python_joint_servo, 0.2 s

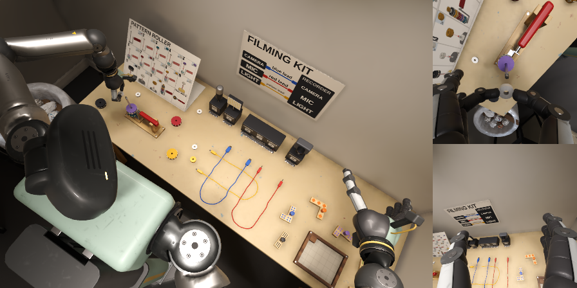R joints 87 133 -58 128 -41 20 -154, 399 -535 600, 92 9 -39, 2 -98 -20, 126, tips 0 -75 145, 23 74 147, 0 74 147, -23 74 147. L joints 97 71 -111 108 -76 -2 152, 448 413 195, 0 0 -100, -90 -43 0, 19, tips 0 21 129, 23 -78 145, 0 -16 131, -23 -79 145. Torso joints 857. Base. Camera 64 -264 1217, 36 17 -92, 52 -86 4
right.servo_j([1.520, 2.315, -1.010, 2.234, -0.723, 0.347, -2.692])
right.gripper.move(0.126)
right.move_thumb(0.000, -0.075, 0.145)
right.move_index(0.023, 0.074, 0.147)
right.move_middle(0.000, 0.074, 0.147)
right.move_ring(-0.023, 0.074, 0.147)
left.servo_j([1.695, 1.232, -1.941, 1.883, -1.318, -0.042, 2.655])
left.gripper.move(0.019)
left.move_thumb(0.000, 0.021, 0.129)
left.move_index(0.023, -0.078, 0.145)
left.move_middle(0.000, -0.016, 0.131)
left.move_ring(-0.023, -0.079, 0.145)
torso.move(0.857)
base.move(0.000, 0.000, 0.000)

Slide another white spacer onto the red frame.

left.servo_j([1.682, 1.232, -1.944, 1.884, -1.304, -0.052, 2.661])
left.gripper.move(0.005)
left.move_thumb(0.000, 0.016, 0.127)
left.move_index(0.023, -0.079, 0.144)
left.move_middle(0.000, -0.007, 0.127)
left.move_ring(-0.023, -0.078, 0.145)
